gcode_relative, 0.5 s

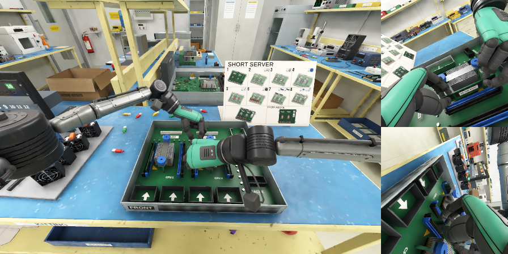R 442 -19 63, 52 6 -85, -2 100 6, 0, tips 13 40 124, 23 54 125, 4 54 125, -10 43 56, -22 42 51. L 549 -19 66, -26 -17 -95, -2 99 -17, 0, tips 15 -40 124, 24 -54 125, 6 -54 125, -10 -41 57, -22 -41 51. Base. Camera 159 0 431, 79 0 -62, 0 -100 0

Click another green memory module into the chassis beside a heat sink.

T1 G91 G1 X0.0 Y0.4 Z-13.3 A0.0 B0.0 C0.0 S0.3
T2 G91 G1 X0.1 Y-0.3 Z-14.5
T2 M100 (ring) 0.4 -1.7 -0.9
